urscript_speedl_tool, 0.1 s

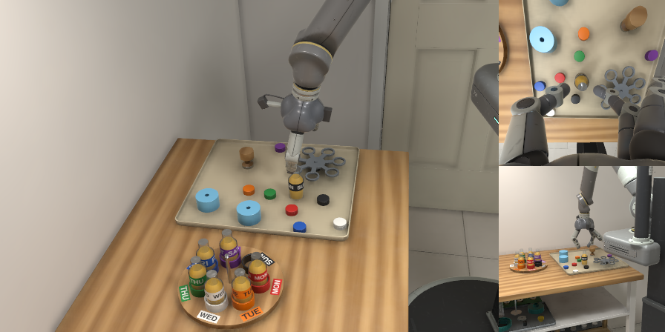R 49 736 1095, -17 98 8, 23 -4 97, 42, tips 0 -34 175, 30 120 161, 0 31 178, -30 125 157. Camera 864, -5 57 82, 100 8 0

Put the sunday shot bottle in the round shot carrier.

speedl(in_tool([-0.004, 0.015, 0.010, 0.00, 0.00, 0.00]), a=5)
rq_move(184)
set_thumb([0.000, 0.000, 0.000])
set_index([0.000, 0.019, -0.016])
set_middle([0.000, 0.000, 0.000])
set_ring([0.000, 0.000, 0.000])
